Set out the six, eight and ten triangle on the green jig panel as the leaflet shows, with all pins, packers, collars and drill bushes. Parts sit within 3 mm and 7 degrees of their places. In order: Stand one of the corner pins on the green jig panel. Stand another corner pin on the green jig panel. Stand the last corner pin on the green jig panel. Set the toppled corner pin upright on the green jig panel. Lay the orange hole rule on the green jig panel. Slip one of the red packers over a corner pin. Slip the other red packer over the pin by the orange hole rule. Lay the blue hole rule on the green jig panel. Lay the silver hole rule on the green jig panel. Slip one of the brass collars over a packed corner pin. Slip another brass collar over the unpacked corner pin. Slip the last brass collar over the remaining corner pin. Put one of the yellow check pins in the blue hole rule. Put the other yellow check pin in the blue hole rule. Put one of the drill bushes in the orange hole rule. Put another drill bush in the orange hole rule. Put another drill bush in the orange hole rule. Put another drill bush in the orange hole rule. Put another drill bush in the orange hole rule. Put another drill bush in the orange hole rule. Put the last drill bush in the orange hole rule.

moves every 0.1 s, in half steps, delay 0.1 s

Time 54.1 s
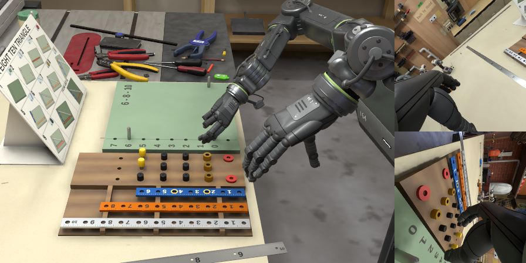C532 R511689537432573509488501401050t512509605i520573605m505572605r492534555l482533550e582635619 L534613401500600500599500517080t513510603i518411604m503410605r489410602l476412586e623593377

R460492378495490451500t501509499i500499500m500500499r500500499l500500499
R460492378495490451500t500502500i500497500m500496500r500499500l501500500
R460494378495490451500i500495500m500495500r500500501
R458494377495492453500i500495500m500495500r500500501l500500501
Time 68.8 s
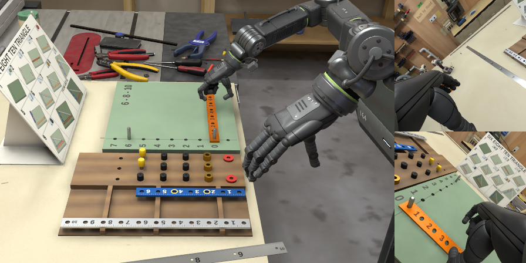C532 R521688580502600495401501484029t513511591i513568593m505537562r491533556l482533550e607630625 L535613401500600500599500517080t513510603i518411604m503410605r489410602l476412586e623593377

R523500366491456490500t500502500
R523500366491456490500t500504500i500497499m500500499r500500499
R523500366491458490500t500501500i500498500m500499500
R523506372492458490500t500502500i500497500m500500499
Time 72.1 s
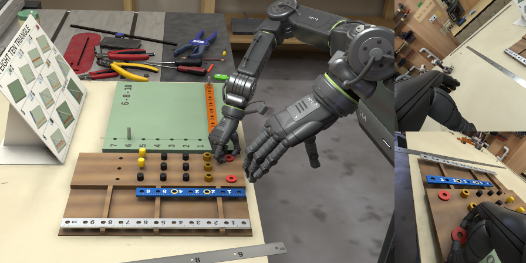C532 R529707533520598490426508433014t514520591i514556592m505536563r491533555l482533550e571636614 L535613401500600500599500517080t513510603i518411604m503410605r489410602l476412586e624593376

R503500501t500505498i501495498m500500497r500500498l500500498
R501482502t500506498i501494497
R497460503499502498500i501494498m500500497r500500497l501500498
R485438505499508498500t501505498i501494498m500500497l501501498
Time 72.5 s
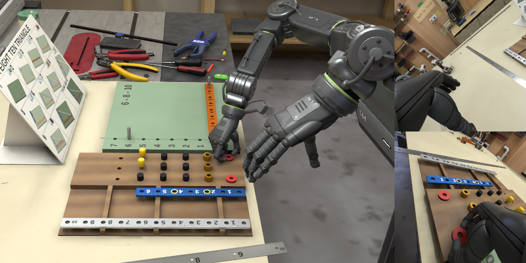C532 R529706533520597490426509433013t514521590i515556591m505537560r492533553l482533548e571635614 L535613401500600500599500517080t513510603i518411604m503410605r489410602l476412586e623593377

R470426510499512498500t500503499i500496499r500500498
R448428515499518498500t500502499m500500497r500500498l500500498
R427436522499520498500r500501498l500500498
R404450527499522496500l500501499
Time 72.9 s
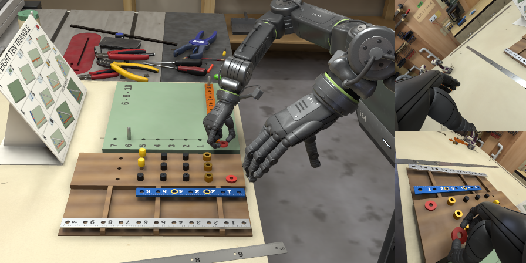C532 R523695535521597489422509438012t514521591i514556591m505537557r492533551l482533546e573633615 L535613401500600500599500517080t513510603i518411604m503410605r489410602l476412586e624593377

R387464533499524496500
R373478537499524498500e452488469
R368490539499524498500t500503499i501496499r500501499
R364496540499524498500i501495498m500501499l500500499
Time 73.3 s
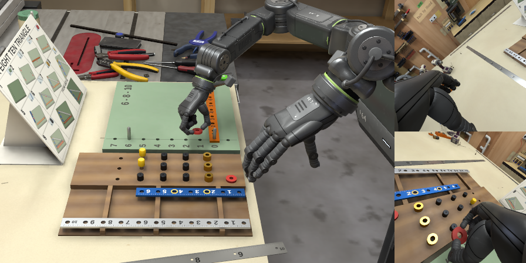C532 R504689540521597485415511449012t514521591i514556591m505537556r492534550l482534545e568631612 L534613401500600500599500517080t513510603i518411604m503410605r489410602l476412586e623593377

R364498540499526498500t500504498i501494498m500501498
R364500540502526499500t500505498r500501498l500500498
R363500538500526500500t500506497i501493498m500500498l500501499
R367502537502522499500l500501499
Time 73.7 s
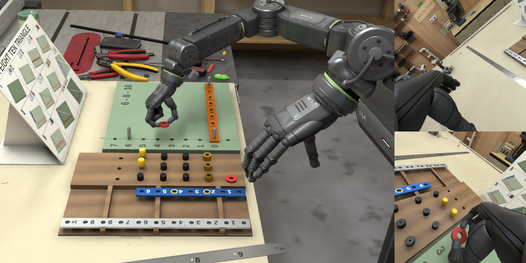C532 R481688546521596482409513461013t514521591i515555591m505538554r492535548l482534544e558631604 L535613401500600500599500517080t513510603i518411604m503410605r489410602l476412586e624593376

R375506535500520500500i501493497
R404516527500514500500
R437528521501510502500
R470524512
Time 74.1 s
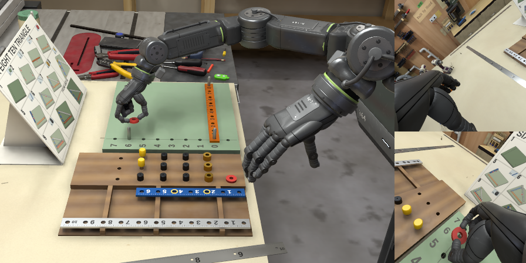C532 R463689551521596479406514470012t514521591i514556592m505537553r492536548l482535543e547634591 L534613401500600500599500517080t513510603i518411604m503410605r489410602l476412586e624593376

R489516506
Rt500505498i501494498r500501499
Rt500503498i501496498
Rt500502499m500500501r500500501l500499501
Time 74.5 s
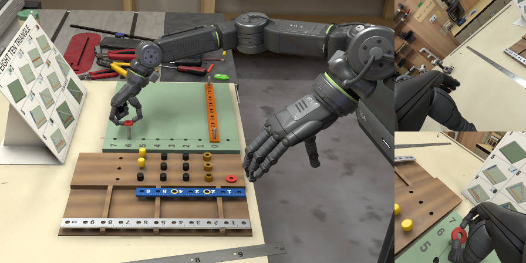C532 R459692552520596479405513472012t514521591i514556592m505537553r492536547l482535543e544636586 L535613401500600500599500517080t513510603i518411604m503410605r489410602l476412586e624593376

Ri500497499m500500502
Rr500499502l501499502
Rm500500502
R502502499
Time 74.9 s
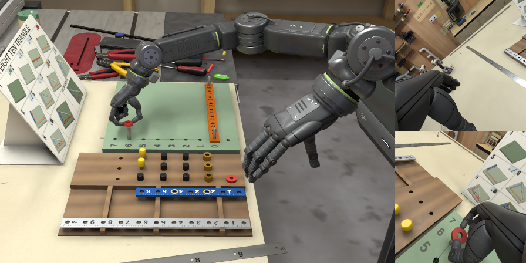C532 R459693552519596479405513472013t514521591i514556592m505537555r492535549l482534545e544637586 L535613401500600500599500517080t513510603i518411604m503410605r489410602l476412586e624593376

R502506499
R502510499e498500492
R504512501
R503512501
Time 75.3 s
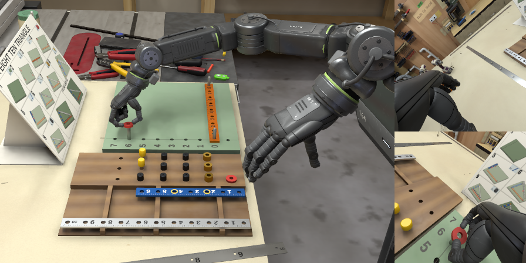C532 R459694552519596479405513472013t514521591i514556592m505537556r492535549l482534545e544637586 L535613401500600500599500517080t513510603i518411604m503410605r489410602l476412586e624593376

R504514501
R503514501
R503514501
R503512501
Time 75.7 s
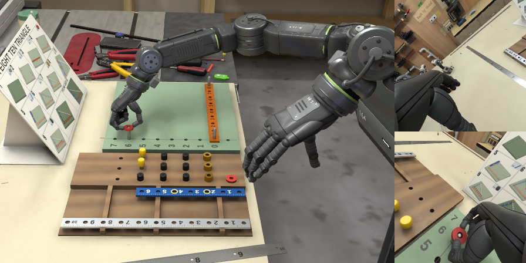C532 R459697552519596479405513472013t514521591i514556592m505537556r492535549l482534545e544637586 L535613401500600500599500517080t513510603i518411604m503410605r489410602l476412586e624593376

R502512499
R502512499
R502512499
R504514501
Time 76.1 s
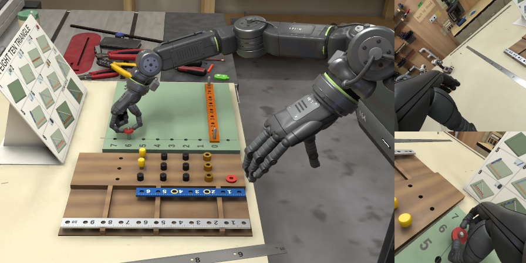C532 R459699552519596479405513472013t514521591i514556592m505537556r492535549l482534545e544639585 L535613401500600500599500517080t513510603i518411604m503410605r489410602l476412586e624593376

R504514501
R504514501
R502512499
R502512499
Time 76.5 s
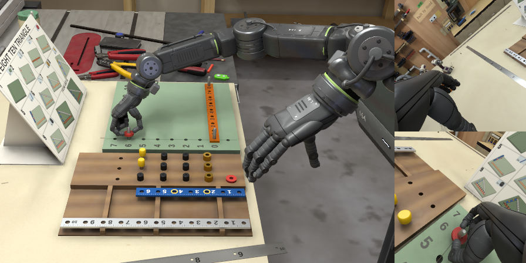C532 R459701552519596479405513472013t514521591i514556592m505537556r492535549l482534545e544640585 L535613401500600500599500517080t513510603i518411604m503410605r489410602l476412586e624593376

R502512499
R503514501
R503514501
R503510501
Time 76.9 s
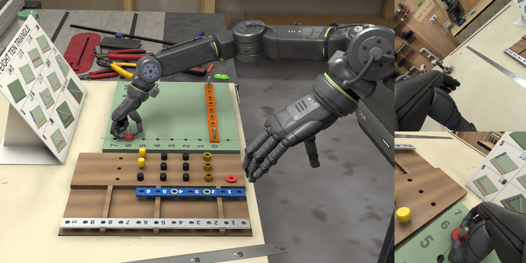C532 R459704552519596479405513472013t514521591i514556592m505537556r492535549l482534545e544641584 L535613401500600500599500517080t513510603i518411604m503410605r489410602l476412586e624593376

hold
hold
hold
Rt500501499i500498499
Rt500500501i500499500
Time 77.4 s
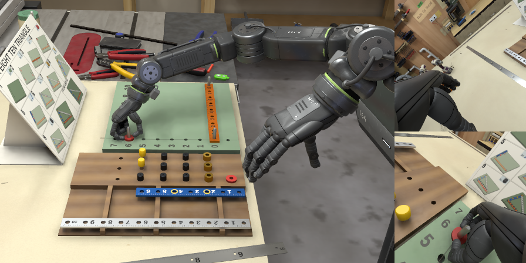C532 R459705552519596479405513472013t514521591i514556592m505537556r492535549l482534545e544642583 L535613401500600500599500517080t513510603i518411604m503410605r489410602l476412586e624593376

Rt500499500i500501500
Rt500498500i500502500
Rt500497500i500503500
R504496501t499497500i499504500
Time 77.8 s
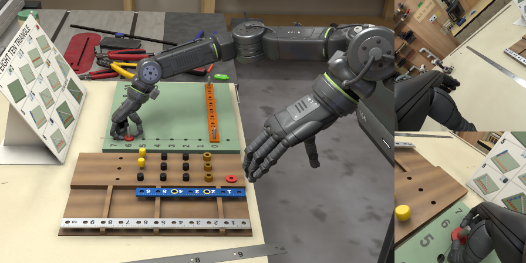C532 R459705552519596479405513472015t514520591i514557592m505537556r492535549l482534545e544642583 L535613401500600500599500517080t513510603i518411604m503410605r489410602l476412586e624593376

R504478501t499495500i499507500m500499503r500499502l500499502
R504458501t500499499i500503500m500499504r500498503
R506430498t500497499i500505499m500500505l500498502
R513416494i500503500r500499503l500499502e503456522
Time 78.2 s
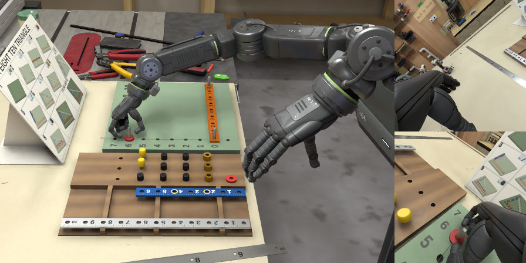C532 R459701552519596479405513472021t513516591i514562592m505536559r492534552l482533547e544641584 L535613401500600500599500517080t513510603i518411604m503410605r489410602l476412586e624593376

R537422479500496500500m500500502e517450539
R566442464500492500500m500500501
R594466446500488500500m500500501r500500501l500500501
R612484436501484502500r500500501
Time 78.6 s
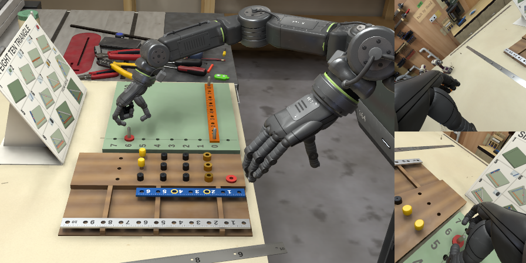C532 R465690548519596480405513470024t513514590i514565592m505537562r492533554l482532548e547633591 L535613401500600500599500517080t513510603i518411604m503410605r489410602l476412586e624593376

R620494429499482503500
R624498428499482503500r500501501l500501501
R626498427498482501500
R626498427500482500500e524490528
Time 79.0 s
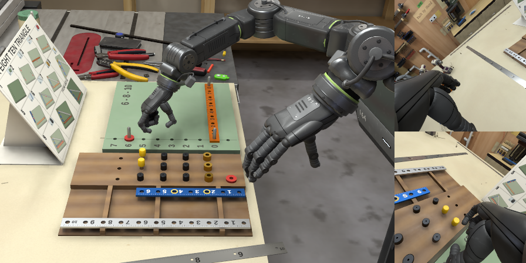C532 R482688539519597482408511462024t513514590i514565592m505537562r492533555l482532549e554630600 L535613401500600500599500517080t513510603i518411604m503410605r489410602l476412586e624593376

R626500427500480500500e519490519
R626500427501480502500
R626502427501480502500
R624504428501482502500
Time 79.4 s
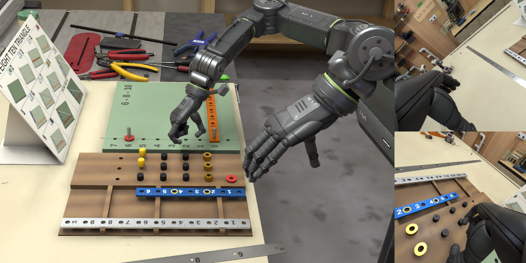C532 R504688526519597485413510452024t513514590i514565592m505537562r492534555l482533550e558629604 L535613401500600500599500517080t513510603i518411604m503410605r489410602l476412586e624593376

R617512432501482502500
R608524437500482500500
R590540447500484500500
R569554461500486500500
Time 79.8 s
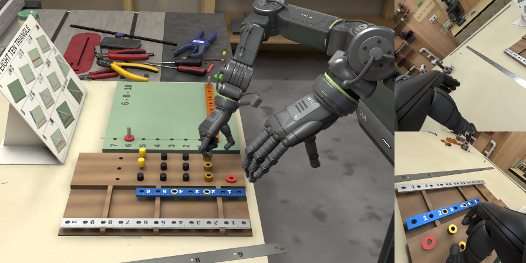C532 R522691515519597488418509444024t513514590i514565592m505537562r492534555l482533550e558630604 L535613401500600500599500517080t513510603i518411604m503410605r489410602l476412586e624593376

R544560475498490501500e486528483
R525556487e489522487
R513540496e493514492
Re496508493
